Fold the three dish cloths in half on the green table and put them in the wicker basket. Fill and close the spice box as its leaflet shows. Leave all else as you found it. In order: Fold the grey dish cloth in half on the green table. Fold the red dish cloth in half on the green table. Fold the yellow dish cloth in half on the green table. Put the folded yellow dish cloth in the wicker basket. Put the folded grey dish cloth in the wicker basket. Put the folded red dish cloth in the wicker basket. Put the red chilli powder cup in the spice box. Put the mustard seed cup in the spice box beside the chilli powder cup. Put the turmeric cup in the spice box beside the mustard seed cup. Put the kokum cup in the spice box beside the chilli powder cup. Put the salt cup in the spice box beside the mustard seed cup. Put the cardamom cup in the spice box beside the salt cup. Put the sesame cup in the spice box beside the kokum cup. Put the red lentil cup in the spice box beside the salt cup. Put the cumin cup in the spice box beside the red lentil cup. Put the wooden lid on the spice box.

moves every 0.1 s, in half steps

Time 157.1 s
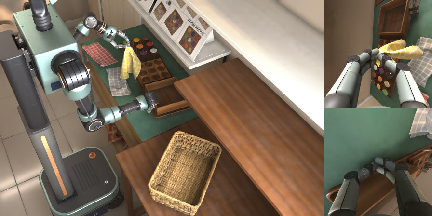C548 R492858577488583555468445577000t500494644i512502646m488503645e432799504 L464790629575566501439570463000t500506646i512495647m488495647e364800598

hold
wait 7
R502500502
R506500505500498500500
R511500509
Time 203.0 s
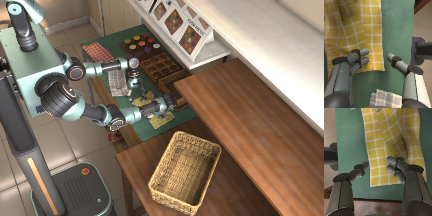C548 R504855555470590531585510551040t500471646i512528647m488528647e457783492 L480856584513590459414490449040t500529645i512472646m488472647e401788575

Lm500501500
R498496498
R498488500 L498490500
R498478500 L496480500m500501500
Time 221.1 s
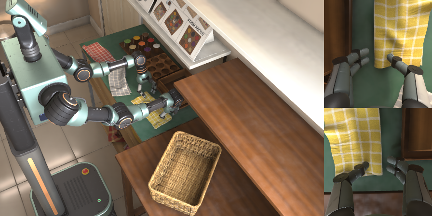C548 R524857561489595530582492556040t500471646i512528647m488528646e466786498 L495857600524595479418508443039t500529645i512472646m488472646e408794579

R498506498t500504500i500497500 Lt500497500i500503500
R496506498t500507498i500495499m500495499 L496504498t500495499i500504499m500504499
R496506498502500498500t500516495i500488497m500488497 L496504500500500498500t500486496i500511497m500511497
R496504498t500525490i500481494m500482494 L496504498t500477491i500518494m500518494
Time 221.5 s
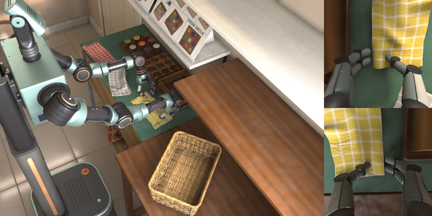C548 R523858560489595530582492556027t500477644i512522646m488522645e466786498 L494858600524595479418508443028t500523644i512478645m488478645e408795579

R494502497502500496500t500529486i500477491m500478491 L496502500502500496500t500475490i500519494m500518494
R492500497t500521490i500482493m500482493 L494498495t500486495i500512497m500512497
R490496495t500509498i500491498m500490498 L490496495502500498500t500499502i500504501m500504501
R490496495500500498500t500504501i500496500m500494500 L492496495502500498500t500504504i500499502m500500502
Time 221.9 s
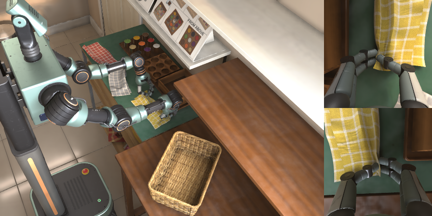C548 R522858560490595531582490556000t500494638i512509642m488511643e463789497 L493858600526595480419510443000t500506639i512490643m488490643e406797577

R492498495502500496500t500499503i500499502m500497501 L494498495502500498500t500503503i500500501
R494500495t500497502i500500501m500498500 L494498497502500496500t500502502i500500501m500500501
R494500495502500498500t500500501i500497500m500496499 L494498497t500500501m500501501
R490498495502500496500t500507498i500493498m500491498 L492496495502500496500t500497500i500503500m500503500
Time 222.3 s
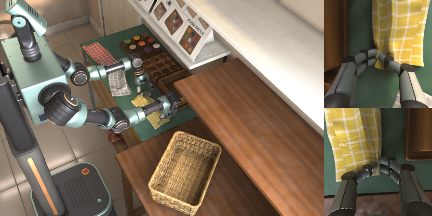C548 R522858560492594532582487556001t500492641i512510644m488512644e461792495 L493858599528594482419513443002t500509642i512490644m488490644e404798576

R490496495503500494500t500511495i500490496m500488496 L491496493503500494500t500495498i500505499m500505499
R490496495503500494500t500517491i500485493m500483493 L490496495503500494500t500493497i500507498m500507498
R490496495502500496500 L492496495502500496500t500493497i500507498m500507498
R492496495502500498500t500512495i500490496m500488495 L494496495502500498500t500492497m500507498
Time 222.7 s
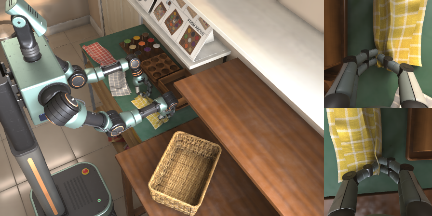C548 R520858559496594534581483556000t500494642i512508644m488511645e457795494 L491857598531594484419517443000t500507642i512492645m488492644e401801573

R494498495t500507497i500494498m500491497 L494498495t500491496i500508497m500508497
Lt500491496i500508497m500508497
Lt500491496i500507497m500509496
Ri500492497 Lt500490496i500506498m500510496
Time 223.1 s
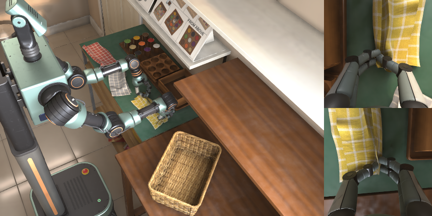C548 R520858558496594535581483556000t500493642i512509645m488511646e456796493 L491857598531594484419517443000t500504642i512498643m488492645e400801572

Rm500490496 Lt500490495i500505498m500511496
Lt500489494i500505498m500512495
Lt500488494i500506498m500514495
Li500506497m500514494
Lt500487493i500507497m500515494
R498496500 L496498500t500485492i500508496m500516493
R496488498 L496490500t500485491
R494478497502500498500 L494480497500502498500t500484491i500509496m500517492
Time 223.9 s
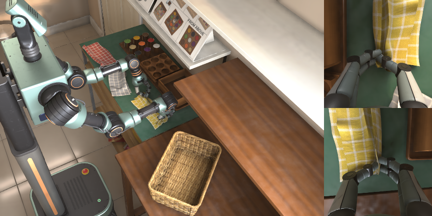C548 R519857558496594535581483556000t500493642i512508645m488511646e455796493 L490857598531594484419517443000t500503642i512500643m488492646e400801572

R492470495502502498500 L492470495500502496500t500483490i500509495
R490464495502502498500 L492464495500502496500i500509495m500518491
R490462495502502498500 L492462495500502496500t500482489i500510494m500519491
R492464497504502498500 L492466495500504498500
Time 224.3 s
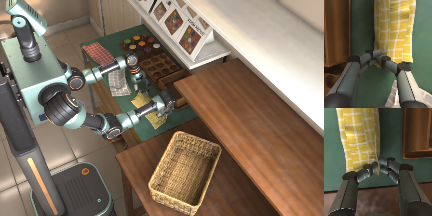C548 R518850557498593537582480554000t500493642i512509645m488510646e453798492 L489850597533593484419520445000t500503642i512501643m488492646e399802571

R494470497 L492470495
R494476497 L494474497500502498500t500481488i500511494m500520490
R496484498 L496484498
Lt500480487m500521489
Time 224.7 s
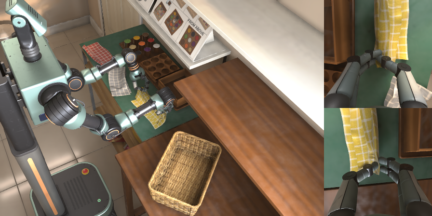C548 R517845557498593538582479554000t500493642i512509645m488510646e451799492 L488845597534593483418520446000t500503642i512501642m488492646e398803570

Li500512493
Lt500479486m500522489
Li500513493
R496488498504500500500 L496488498500500498500t500478485m500523488
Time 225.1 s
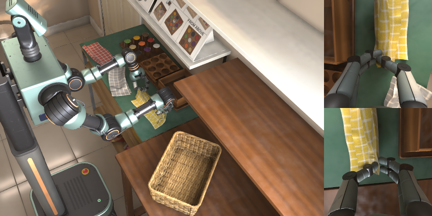C548 R517845557498592538582480554000t500493642i512509645m488510646e451799492 L488845597534592483418520446000t500503642i512501642m488492646e398803570

R494474495508500499500 L492474497499502494500i500513492
R491464493512500499500 L489464495495504489500t500477485i500514492m500524488
R485458490514500502500 L487458493493506487500
R481454488516500498500 L485454492496508483500
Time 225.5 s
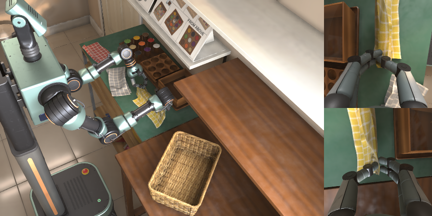C548 R515837556498589546582474551000t500493642i512509645m488510646e450801488 L486837596541589479418525448000t500502642i512502642m488492646e395804570

R475454485517502492500 L485452492498508480500
R468452482519502490500t500510496i500491497m500489496 L485452492500508478500m500524487
R462452480519500490500 L485454492500510478500
R460456479519500488500 L481458490503510476500
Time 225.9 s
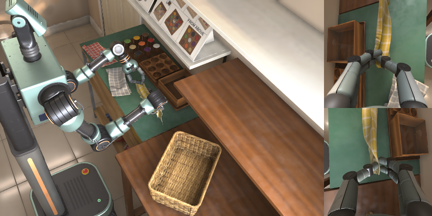C548 R509827552506581558580461546000t500493643i512508645m488510646e442807482 L484827594553581476420539454000t500502642i512502642m488492646e389807570

R462462480520498486500t500509496 L477460487503506476500
R464466480520496484500t500511495i500490496m500488495 L471464485503506476500
R466468480518494486500t500510496i500491496m500489496 L468466482503506476500
R470472481515494488500 L468472480502504478500
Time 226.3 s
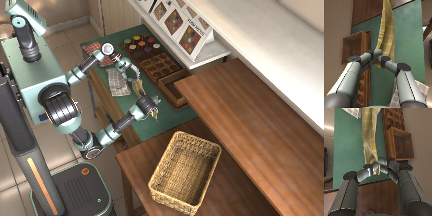C548 R501819548512571569573447542000t500493643i512508646m488511646e432811474 L478819591566571476427553458000t500502642i512502642m488492646e379810567

R475476485515496490500 L470478483502504482500
R483486490511498493500m500488495 L477486487501504488500
R492494495
hold
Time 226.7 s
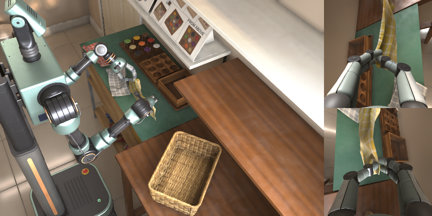C548 R499817546514567573570441540000t500493643i512508646m488511647e428812468 L474817589570567475430559460000t500502642i512502642m488492646e372812566

hold
hold
hold
hold
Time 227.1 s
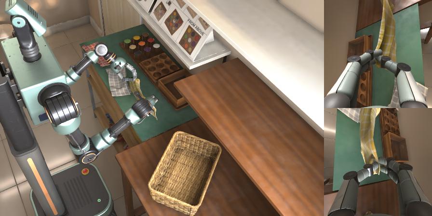C548 R499817547514567573571441540000t500493643i512508646m488511647e428812468 L475817589570567475430559460000t500502642i512502642m488492646e372812566

B501501494
B503503485
B504505474
B506507464
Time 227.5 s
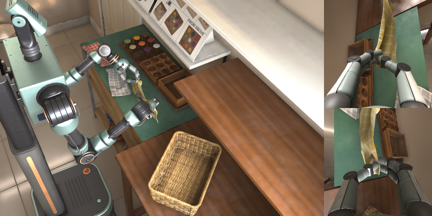C548 R501817541518567572573442536000t500493643i512508646m488511647e427812468 L480817585569567471428559464000t500502642i512502642m488492646e375812567

B508508455
B509510446
B510511438
B511512432
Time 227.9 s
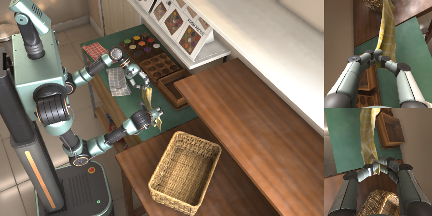C548 R507817525530567568578441523000t500493643i512508646m488511647e422812465 L493817572563567460423559476000t500502642i512502643m488492646e386812572

B513513427
B514514422
B514514422
B514514420
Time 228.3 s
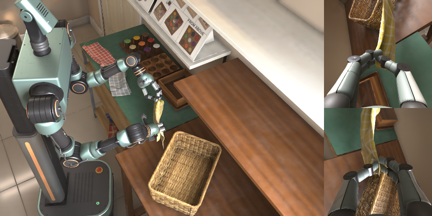C548 R511817504543567561581442507000t500493643i512508646m488511647e414812463 L507817553553567448419559493000t500502642i512502643m488492646e404812575

B513514421
B513514421
B513514424
B513513429
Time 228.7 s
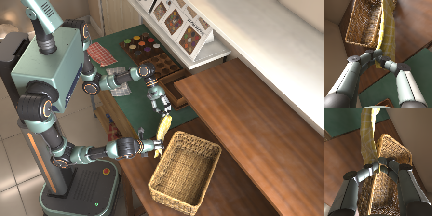C548 R509817478557567548580441486000t500493643i512508646m488511647e406812463 L518817525538567436420559514000t500502642i512502643m488492646e422812574

B511512436
B510511440
B508509449
B507507459
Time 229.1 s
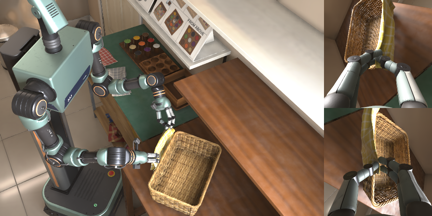C548 R505817461565567537576441472000t500493643i512508646m488511647e400812464 L521817507526567430424559527000t500502642i512502643m488492646e436812570

B505506468
B504504479
B502502488
hold
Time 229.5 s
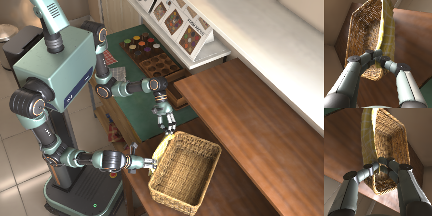C548 R503817455567567533575442468000t500493643i512508646m488511647e397812464 L521817500522567429425559531000t500502642i512502643m488492646e441812568

hold
hold
hold
hold
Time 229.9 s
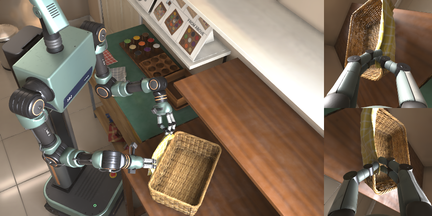C548 R502817456567567533575441468000t500493643i512508646m488511647e397812464 L521817500523567429425559531000t500502642i512502643m488492646e441812568

hold
hold
hold
hold
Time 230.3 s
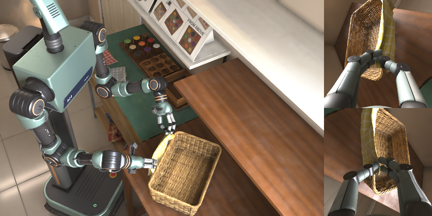C548 R502817456567567533575441468000t500493643i512508646m488511647e397812464 L521817500523567429425559531000t500502642i512502643m488492646e441812568

hold
hold
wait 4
R496492500498500496500 L496494500498500496500
R494488499497500492500 L494488499495502491500
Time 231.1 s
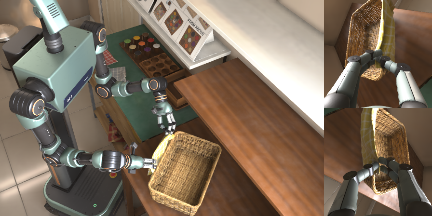C548 R502817455567566533574441468000t500493643i512508646m488511647e397812464 L521817500523566429426560531000t500502642i512502643m488492646e440812568

R492486497495500489500 L494484497493502489500
R494484497493500487500 L494484499493502489500
R496484500493500487500 L494484497491502489500
R496482500494500485500 L496484500491504487500
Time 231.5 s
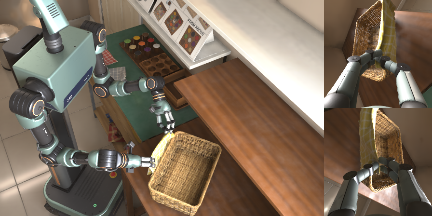C548 R502814455573562530569433471000t500493643i512508646m488511647e393813465 L520814500527560425431567529000t500502642i512502643m488492646e437812570

R496480498494500485500 L498482500491504487500
R496482498494500485500 L498482500491502487500
R498480498494500485500 L498480498492502485500
R498480498494500483500 L498480498490502485500
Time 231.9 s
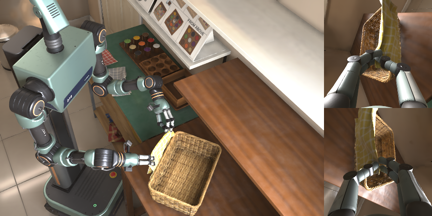C548 R501810454578555528562426474000t500493643i512508646m488511647e389813465 L520810499531553421438574526000t500502642i512502643m488492646e435813572

R500480498492500481500 L498480498490502483500
R500480498492500483500 L500480498490502483500
R502476498492500481500 L504476496492502481500
R506474497492500481500 L508476497492502481500
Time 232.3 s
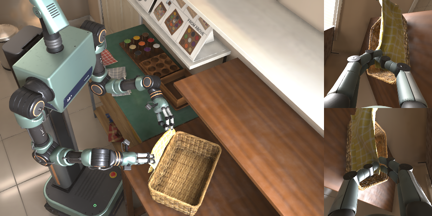C548 R502806454585547525552417479000t500493643i512508646m488511647e386813466 L521806498535543417448583521000t500502642i512502643m488492646e433813574

R513476495492502479500 L511476495490500481500
R517478494492502479500 L515478496492500481500
R519482492494500483500 L521482492494498483500
R525486491493500487500 L527486489494498485500
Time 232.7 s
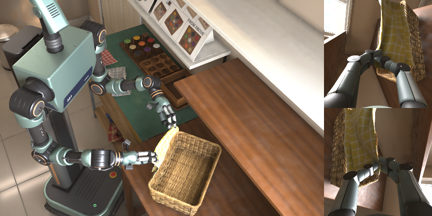C548 R506800452591534522538409484000t500493643i512508646m488511647e385813466 L525801497541532415462591516000t500502642i512502643m488492646e433813574

R538492486495502489500 L536490484495498487500
R546492481495504491500 L544492481497498490500
R549494479496504496500 L549496479499496494500
R548498481496504498500 L548498481500494496500
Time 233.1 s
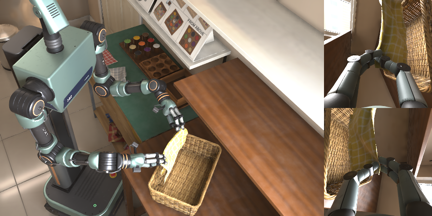C548 R516799448594529519532406487000t500493643i512508646m488511647e393813465 L535799493545527415468594513000t500502642i512502643m488492646e439812570

R546502481498504500500 L544502481502492498500
R546504481498506500500 L544504481502492500500
R546508481498506502500 L546506481504492500500
R546510483500508504500 L546510481504492500500
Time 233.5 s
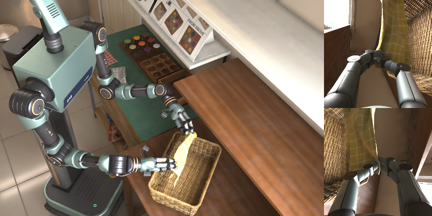C548 R526801443594530515532406487000t500493643i512508646m488511647e403811464 L545801488550528418468594513000t500502642i512502643m488492646e446811564

R544516483499508506500 L544516481506492503500
R542522483499508506500 L542522481506492505500
R540528484499510508500 L540526482506490505500
R538530484499510510500 L538530484507490507500
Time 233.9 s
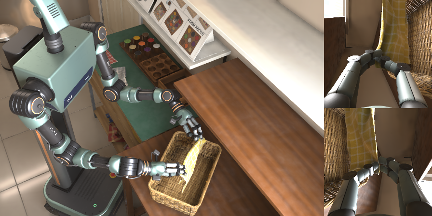C548 R536806439593534509536408485000t500493643i512508646m488511647e411809464 L555806484554533422465592515000t500502642i512502643m488492646e453808559

R536530486500510514500t500512494i500489495m500487494 L536530486511490511500
R534528488504510519500t500510495i500491496m500488495 L532530487512490515500
R529530489504510523500 L528532487514488518500
R525532491503508525500 L523532488514488518500
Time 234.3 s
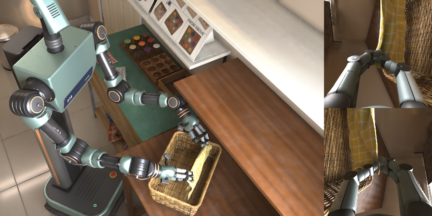C548 R544813436588546504546413481000t500493643i512508646m488511647e420805463 L563813481555545430454587519000t500502642i512502643m488492646e459804553

R519530494504508523500 L517530492514490518500
R513528495502510522500 L513528493516490518500
R508526499501510524500 L509526495516492518500
R506524499501508524500 L506524497516492518500
